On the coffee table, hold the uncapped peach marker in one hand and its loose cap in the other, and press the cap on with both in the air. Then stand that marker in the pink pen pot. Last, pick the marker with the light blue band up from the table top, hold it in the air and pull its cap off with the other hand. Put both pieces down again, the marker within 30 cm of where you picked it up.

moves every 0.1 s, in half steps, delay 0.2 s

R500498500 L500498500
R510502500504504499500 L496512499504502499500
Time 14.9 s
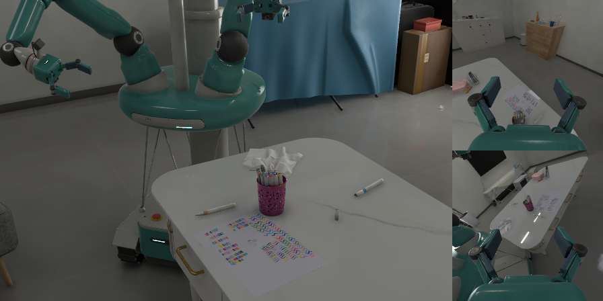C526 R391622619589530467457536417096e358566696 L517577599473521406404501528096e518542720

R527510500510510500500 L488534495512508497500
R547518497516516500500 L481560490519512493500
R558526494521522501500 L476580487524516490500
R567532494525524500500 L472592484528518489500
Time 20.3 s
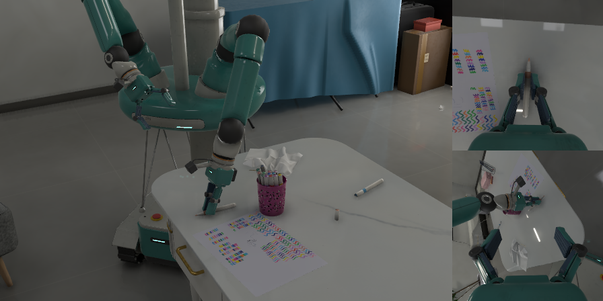C526 R445649615557562446427568502096e390557686 L479703578471594485455500589011e513591627

L481420509510474514500
R500496502500500500460 L476430510513464521500
R500498500500500500460 L469442509515458527500
R500498500500500500473 L467448510517454529500
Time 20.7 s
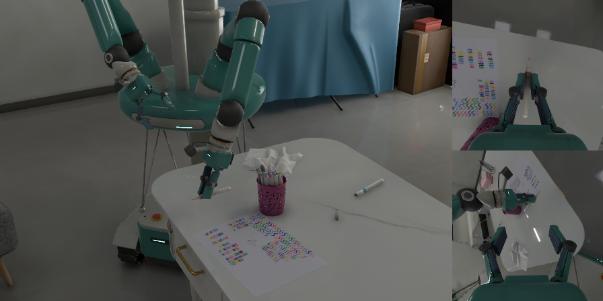C526 R445649615557562446427568502073e390557686 L476689579466593485443492582011e514582632

L468448512517454529500
L469448509517454527500
R502498500 L469448509517454527500
R509508494 L469448509515454529500
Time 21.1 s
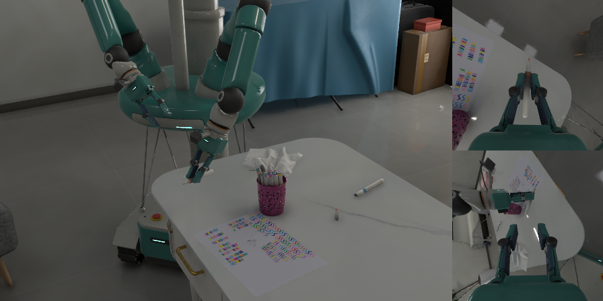C526 R445649615557562446427568502039e390557686 L469678581452586481423469556011e515575636

R517518486 L469448509515456527500
R523524478 L471452509516460525500
R525526475 L476458510514464523500
R522524480 L486470520508474517500
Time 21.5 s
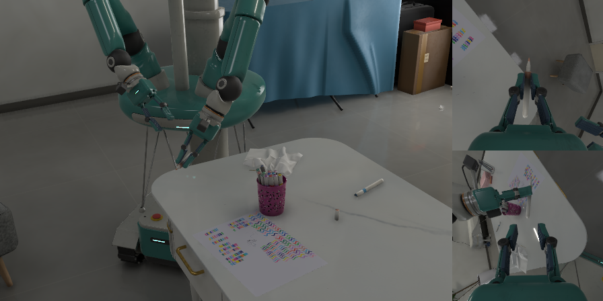C526 R448652612557563446427568502039e391559684 L463667583443578473418448522011e516568642

R517516486500500502500 L492484529504486507500
R509506494 L496492519503494503500
R501500498500500500500 L499496506
hold
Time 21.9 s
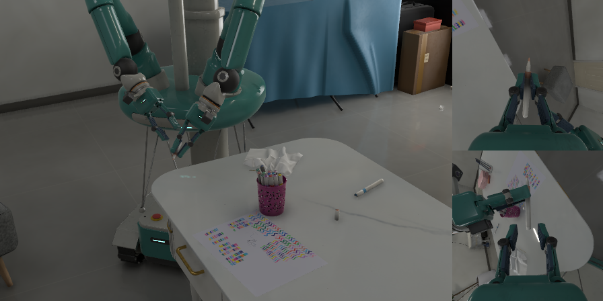C526 R452657608556563447426568502039e395563677 L460662588441574468421439505011e516563647

hold
R509508496498500500490
R518520488
R521522483
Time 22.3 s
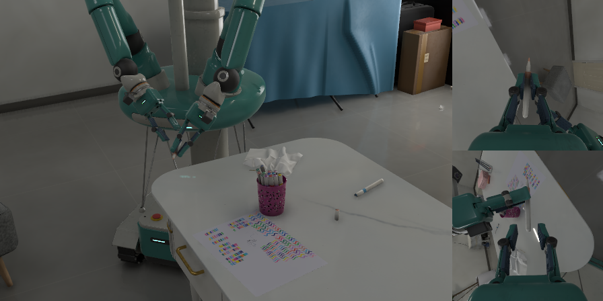C526 R452657608556563446426568502039e396564677 L460662588440574468421439505011e516563647

R519518483
R515514486
R512512489
R507506494
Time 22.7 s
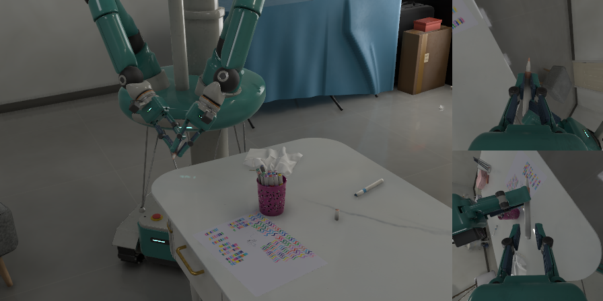C526 R457662604556563446426568502029e399568673 L460662588440574468421439505011e516563647

hold
hold
R500498502500500500471
hold
hold
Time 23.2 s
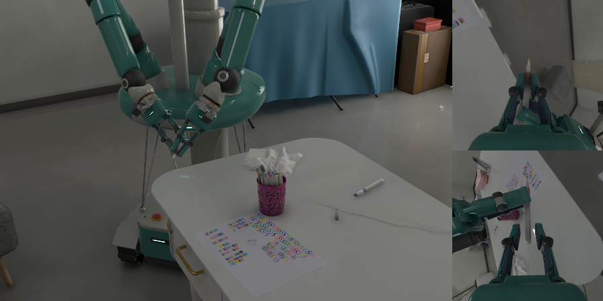C526 R458664603556563446426568502029e401570671 L460662588440574468421439505011e516563647

hold
hold
hold
hold
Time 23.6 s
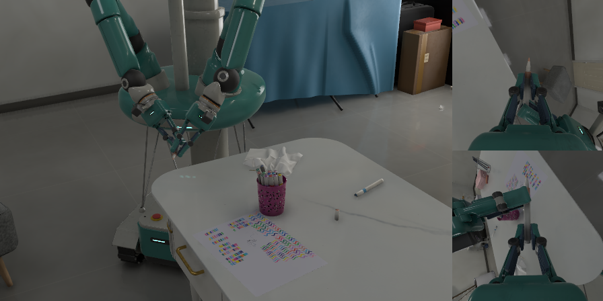C526 R458664603556563446426568502011e401570671 L460662588440574468421439505011e516563647

hold
L500498502500500500527
hold
hold
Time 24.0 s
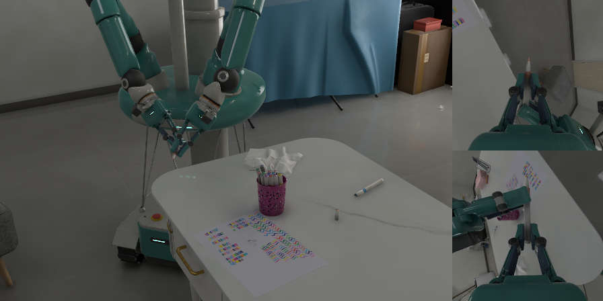C526 R458664603556563446426568502010e401570671 L460662588440574468421439505011e516563647

hold
R500496500
hold
L500496500
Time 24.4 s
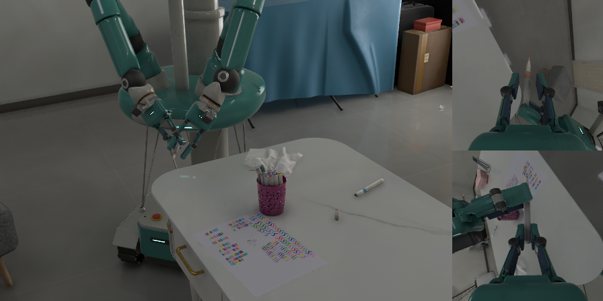C526 R458664603556563446426568502010e401570671 L460662588440574468421439505038e516563647

hold
hold
hold
R500498500 L514478509
L532460515
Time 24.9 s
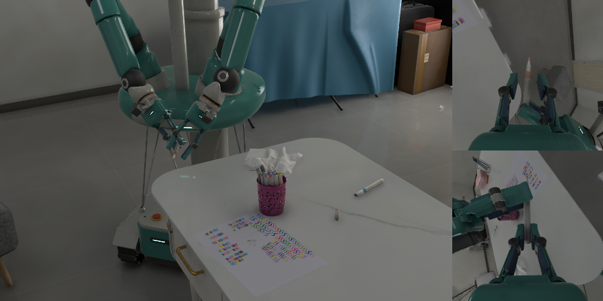C526 R458664603556563446426568502010e401570671 L460662588440574468421439505038e516563647

L559454515499500496500
R502498501498498499500 L580458508498500490500
R509504504489492498500 L594470496497500486500
R514512509479482499500 L603482485498500482500
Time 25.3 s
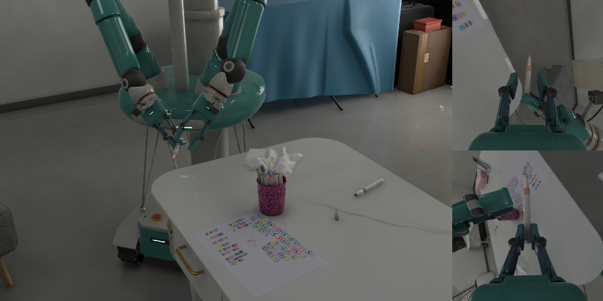C526 R458664603556563446426568502010e401570671 L467655590441574468421440505038e520559653

R521518511468474497500 L606486481497500480500
R528522514460466495500 L606484479497500478500
R531524517456462496500 L606482479495498479500
R531526519453462495500 L608482478495498479500
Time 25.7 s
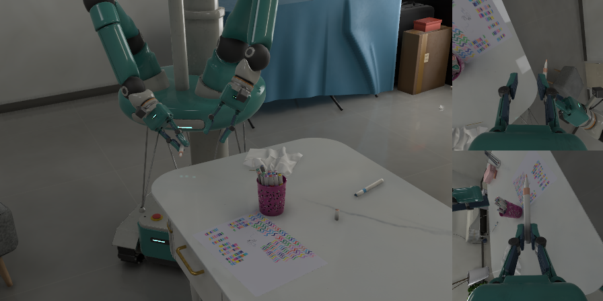C526 R461667605564554445428567483010e400575668 L489650588451580466414450507038e526556661

R531526517453462495500 L608486480497500478500
R531526517454460497500 L606494479497500478500
R531526519454460497500 L606508479495498481500
R529526520453462495500 L604522479495498481500
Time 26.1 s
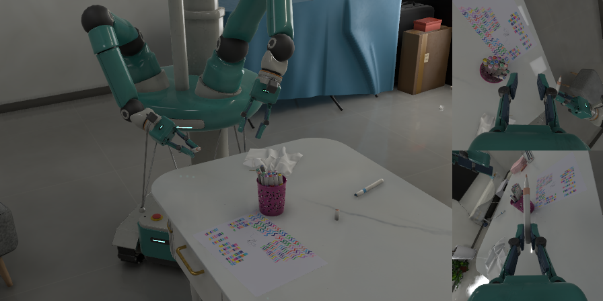C526 R468673608581533451441556441010e398589660 L512647583464586463407464508038e530556664

R529526518458464496500 L598536481495500481500
R525524517462468497500 L590550482497500480500
R520516514468474497500 L583564484498498482500
R514510509479482499500 L577574486496498484500
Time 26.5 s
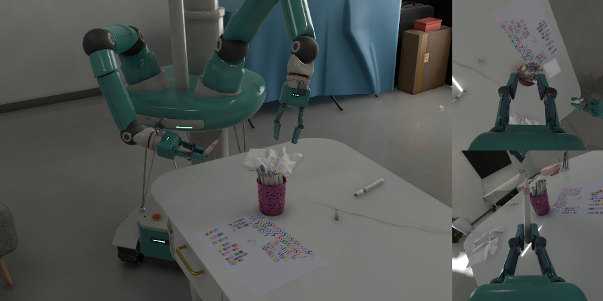C526 R475679612593516468465531412010e399605655 L535652578477589460403478508038e535560660

R507506504489490498500 L569580488497500486500
R503500503 L565582488497500486500
L559582488497498488500
L553580489497498488500
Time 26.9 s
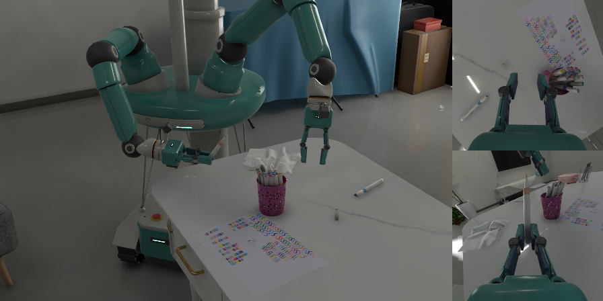C526 R478682614597510480479516404010e400613653 L552668575488590458401490508038e542571653

L543568492498500490500
L532550494497500495500
L516524498497500497500
hold
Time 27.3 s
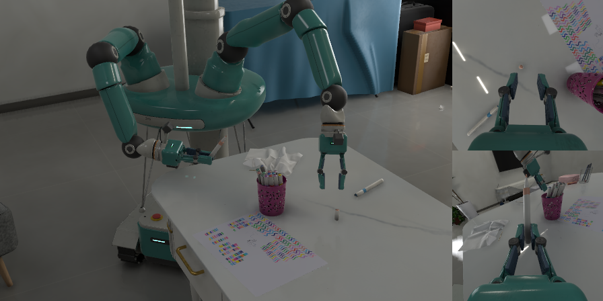C526 R478682614598510480479516404010e400613653 L564686572495590457400498508038e547584647

hold
R500498500 L500498500
L500502498500500500492
L500518490
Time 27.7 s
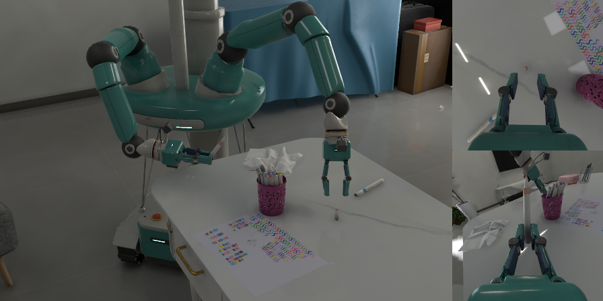C526 R478682614598510480479516404010e400613653 L566689572496590456400500508038e548587646

L502536481500498500500
L503546477
L503542477
L501530485500500498500
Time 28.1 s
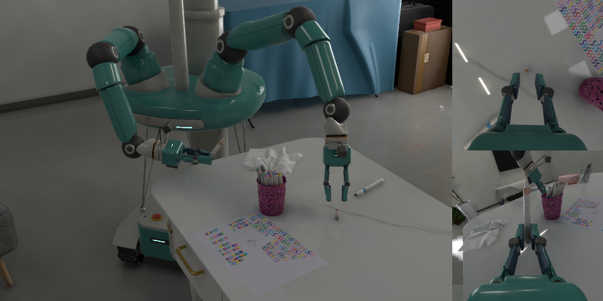C526 R478682614597510480479516404010e400613653 L567694570497590456400500507030e548592644

L501520494
L500508498
hold
hold
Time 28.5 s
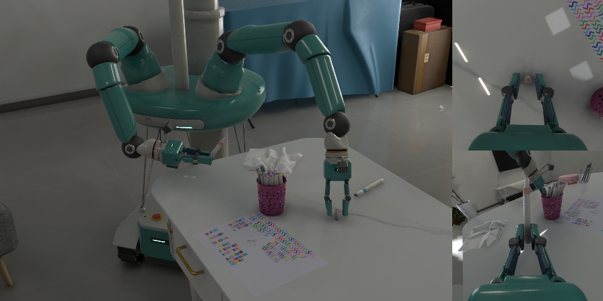C526 R478682614597510480479516404010e400613653 L567701566497590456400500507030e548600640

L500496500500500500470
hold
hold
hold
hold
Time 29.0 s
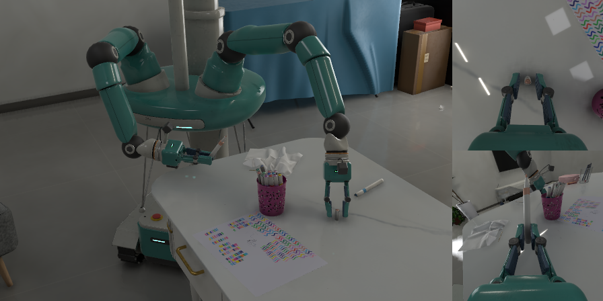C526 R478682614598510480479516404010e400613653 L567702566497590456400500507029e548600640

hold
hold
hold
hold
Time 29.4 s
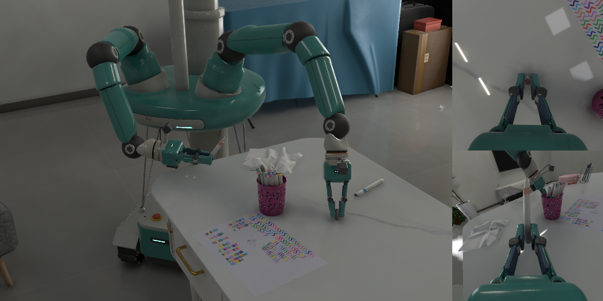C526 R478682614598510480479516404010e400613653 L567702566497590456400500507011e548600640

hold
L500472502
L499448504
L486432520501502506500
L472430540505504511500
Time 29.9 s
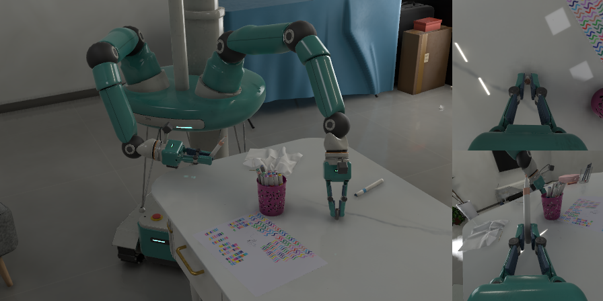C526 R478682614597510480479516404010e400613653 L567700566497590456400500507011e548598640

L457436560506506517500
L445444571507508521500
L439450572508508523500
L437450571508508523500
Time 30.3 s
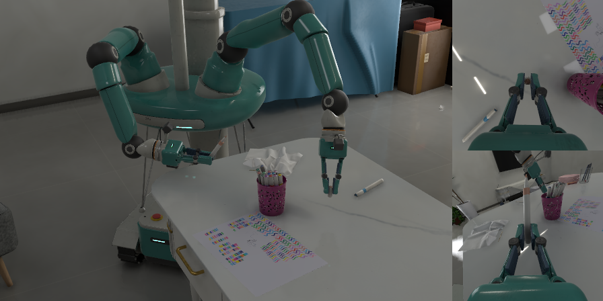C526 R478682614598510480479516404010e400613653 L561686574490590458401493509011e547584647

L432450568508508523500
L427448563508508523500
L423448556509510522500
L419448550510510524500
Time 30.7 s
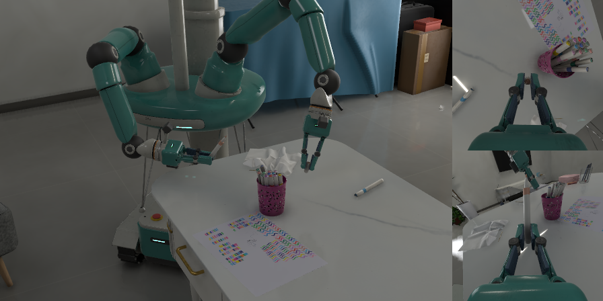C526 R478682614598510480479516404010e400613653 L547675589473589464404477514011e545570657

L414448543508508525500
L412448536508508523500
L410448530508508523500
L410450526508508523500
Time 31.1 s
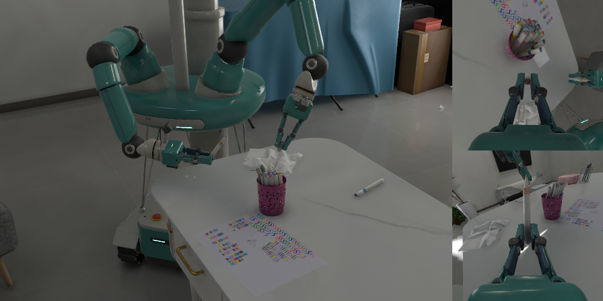C526 R478682614598510480479516404010e400613653 L529664600456585471410460518011e540561664

L412454521507508521500
L422462517504506518500
L439484513503504514500
L458504506
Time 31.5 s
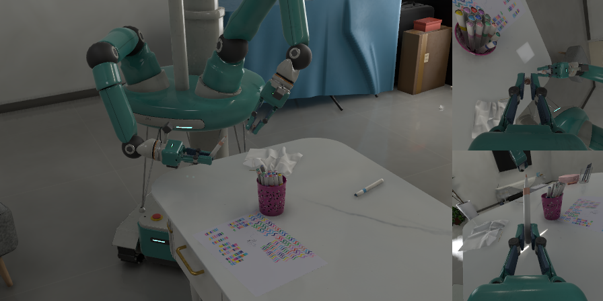C526 R478682614598510480479516404010e400613653 L510653606442579479419445520011e535556668

L480510503
L494502501
hold
hold
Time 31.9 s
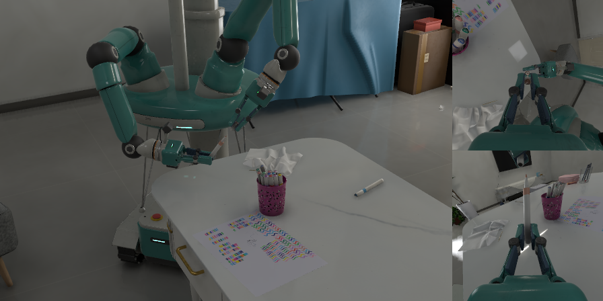C526 R478682614597510480479516404010e400613653 L500653608437575481422440521011e533555667

L495504495
L487510489
L486514491
L487514499500500500500
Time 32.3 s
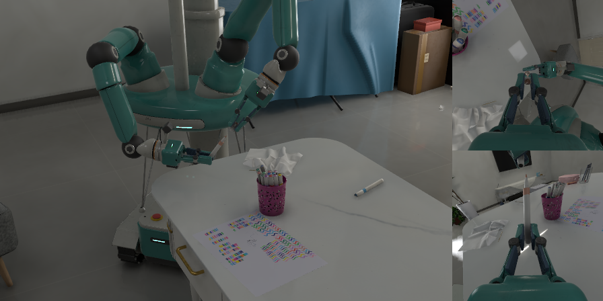C526 R478682614597510480479516404010e400613653 L499653607437575481422440521011e533555666

L489514505
L489516507
L487518507
L485520508
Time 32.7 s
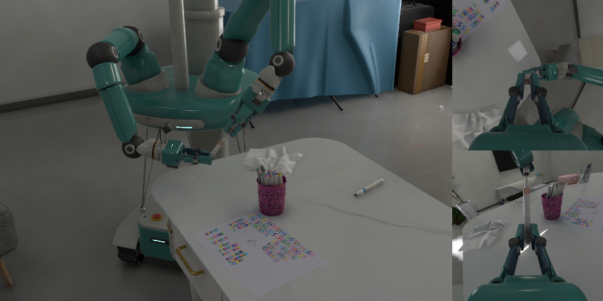C526 R478682614597510480479516404010e400613653 L496657607437575481422440521011e533557663

L485518508
L489514507
L489512507
L485516508
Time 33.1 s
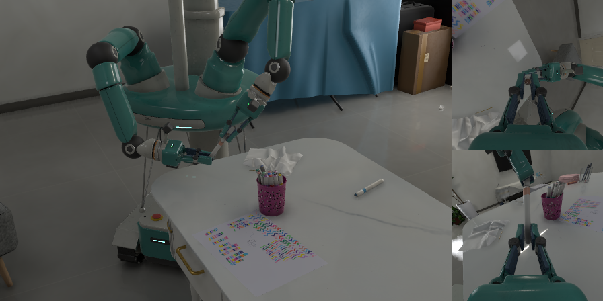C526 R478682614597510480479516404010e400613653 L493662608437575481422440521011e533559661

L483518508502502500500
R508488498498500499500 L484520510
R510484498 L484518510
hold
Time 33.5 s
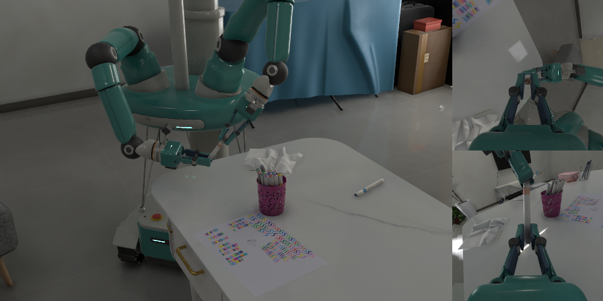C526 R477684615597512480478517404010e399613653 L492664608438576481422441521011e533560660

hold
L493502504
L500492500
L504486499
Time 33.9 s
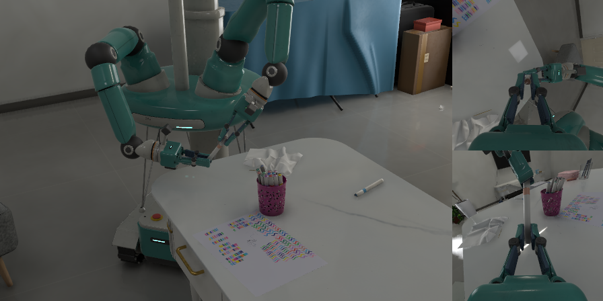C526 R477685615597512480478517404010e399613653 L492664609438576481422441521011e533560659

L506486499
L506490499
hold
L502494500
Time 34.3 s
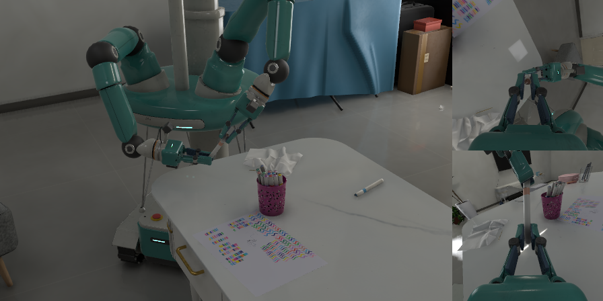C526 R478682614597511480478516404010e400613653 L493662608437576482422441521011e533559661

hold
R498498500500500500532
hold
hold
R499500502
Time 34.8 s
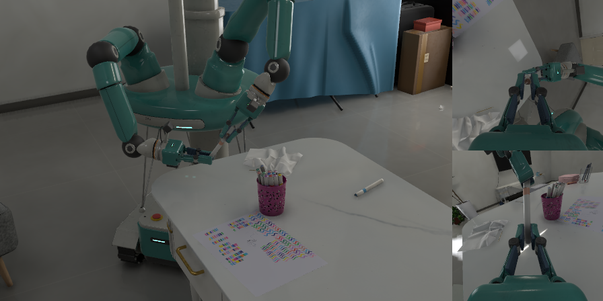C526 R478682614597511480479516404010e400613653 L493661608437576482422441521011e533559661

hold
hold
hold
hold
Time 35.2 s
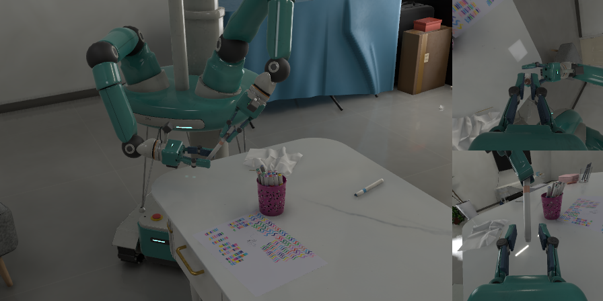C526 R478682614597511480478516404043e400613653 L494661608437576482422441521011e533559661

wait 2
R477494506 L498500500
R453488509502500500500
R442480506510500500500
R447474502520500499500 L502496500
R470470495529502499500 L513480495497504495500
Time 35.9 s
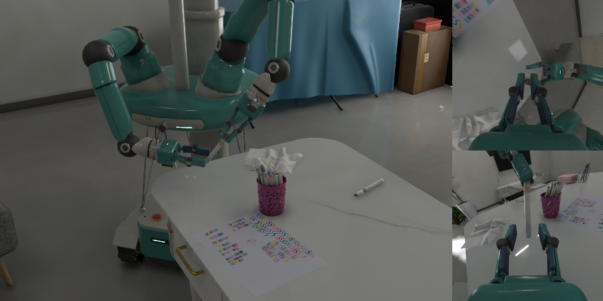C526 R473681615597510480478516404043e396611654 L493662608437576482422441521011e533559661

R495470487535502500500 L525460486491508490500
R508468484535502500500 L538444477488510484500
R508468482535504500500 L546434470485512479500
R506468482537504499500 L552430467484514475500
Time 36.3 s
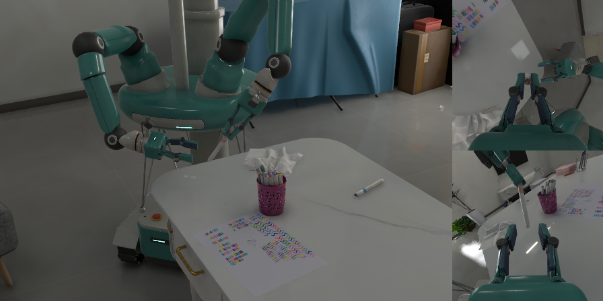C526 R466676614597514481477536409043e390605656 L496657606440578481421444525011e532557663

R506468484537502499500 L556434466484516475500
R506468484537502499500 L557446464482516476500
R506468484537504499500 L555458462482516476500
R506468484535504500500 L555470462482516476500
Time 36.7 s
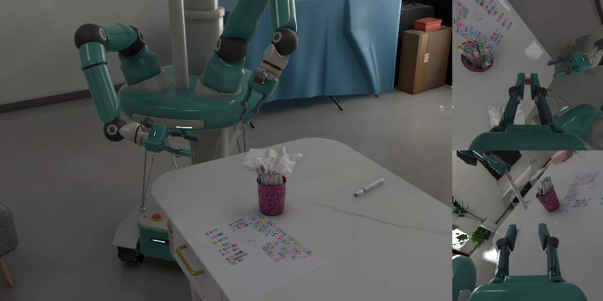C526 R467669610597519484476559423043e393599657 L507643599452585477416463539011e531552671

R507472486531502501500 L555480464482514476500
R503478489525502500500 L552490467484514477500
R502484493518502498500 L544498471485512479500
L532510480488508484500
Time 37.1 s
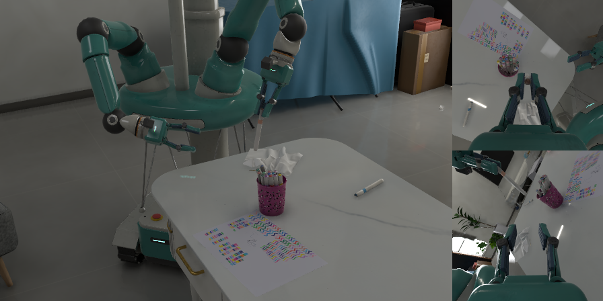C526 R469663607596523487474577442043e395595658 L520637591465589470417485553011e531552671

R502496500502500500500 L520518489494506491500
L509512496
L502502500500500498500
hold
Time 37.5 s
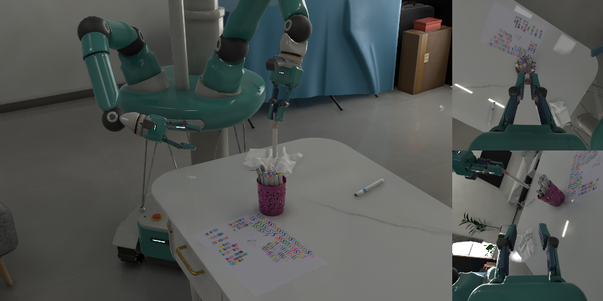C526 R469661606597523488474582449043e395595658 L527639586473590465420499560011e532553669

hold
hold
L500522502
L500546502
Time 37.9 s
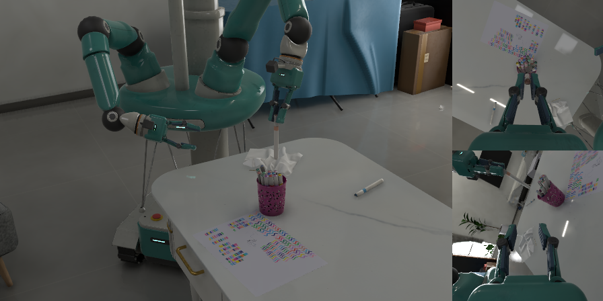C526 R469661605597523488474582449043e395595658 L527639586474590465420500560011e532553669

L500562500498500500500
L500564500
L500566502
L500564502
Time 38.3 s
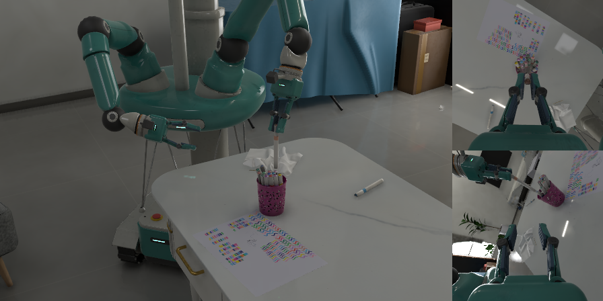C526 R469661605597523488474582449043e395595658 L527648586473590465420500560011e533556665

L500556502
L500546500
L500536500
L500530502
